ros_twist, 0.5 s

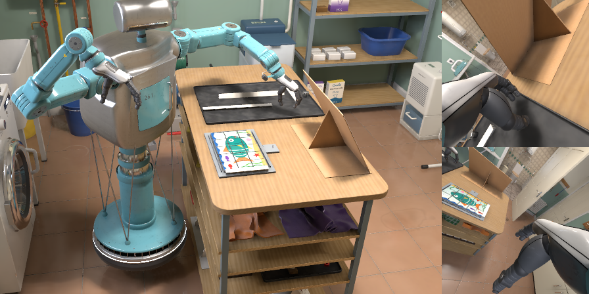R 360 -400 363, 0 0 -100, 92 38 0, 96, tips 15 -12 123, 21 106 124, 4 106 125. L 536 467 63, 1 0 -100, -94 -34 0, 46, tips 16 -16 124, 24 -77 125, 6 -77 125. Base. Camera 1395 -1398 1050, -47 72 -52, 83 56 2

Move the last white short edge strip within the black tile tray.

right_twist: {linear: {x: 0.000, y: 0.000, z: 0.000}, angular: {x: 0.00, y: 0.00, z: 0.00}}
right_gripper: {position: 0.096}
right_thumb: {thumb_x: 0.000, thumb_y: 0.000, thumb_z: 0.000}
right_index: {index_x: 0.000, index_y: 0.000, index_z: 0.000}
right_middle: {middle_x: 0.000, middle_y: 0.000, middle_z: 0.000}
left_twist: {linear: {x: -0.090, y: 0.262, z: -0.008}, angular: {x: 0.01, y: 0.01, z: 0.57}}
left_gripper: {position: 0.046}
left_thumb: {thumb_x: 0.000, thumb_y: 0.000, thumb_z: 0.000}
left_index: {index_x: 0.000, index_y: 0.000, index_z: 0.000}
left_middle: {middle_x: 0.000, middle_y: 0.000, middle_z: 0.000}
cmd_vel: {linear: {x: 0.000, y: 0.000}, angular: {z: 0.000}}
